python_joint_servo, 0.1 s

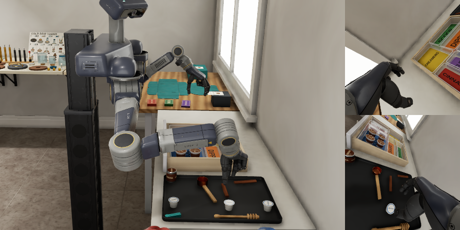R joints 80 71 -80 86 102 -79 -61, 443 -351 901, 0 0 -100, 46 89 0, 47, tips 15 16 124, 24 78 125, 7 78 125, -10 40 66, -21 39 60. L joints 93 62 -58 106 77 -90 -15, 397 420 983, 0 0 -100, -97 26 0, 70, tips 15 -4 124, 24 -89 126, 6 -89 125, -10 -40 66, -21 -39 60. Torso joints 541. Base. Camera 211 -1525 1531, 3 94 -33, 100 -2 2
right.servo_j([1.401, 1.234, -1.394, 1.502, 1.781, -1.387, -1.061])
right.gripper.move(0.047)
right.move_thumb(0.015, 0.016, 0.124)
right.move_index(0.024, 0.078, 0.125)
right.move_middle(0.007, 0.078, 0.125)
right.move_ring(-0.010, 0.040, 0.066)
right.move_little(-0.021, 0.039, 0.060)
left.servo_j([1.627, 1.079, -1.012, 1.845, 1.349, -1.563, -0.260])
left.gripper.move(0.070)
left.move_thumb(0.015, -0.004, 0.124)
left.move_index(0.024, -0.089, 0.126)
left.move_middle(0.006, -0.089, 0.125)
left.move_ring(-0.010, -0.040, 0.066)
left.move_little(-0.021, -0.039, 0.060)
torso.move(0.541)
base.move(0.000, 0.000, 0.000)

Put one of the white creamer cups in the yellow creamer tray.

right.servo_j([1.406, 1.192, -1.426, 1.442, 1.737, -1.341, -1.098])
right.move_little(-0.021, 0.039, 0.059)
left.servo_j([1.628, 1.078, -1.013, 1.845, 1.348, -1.563, -0.261])
left.gripper.move(0.071)
left.move_middle(0.006, -0.090, 0.125)
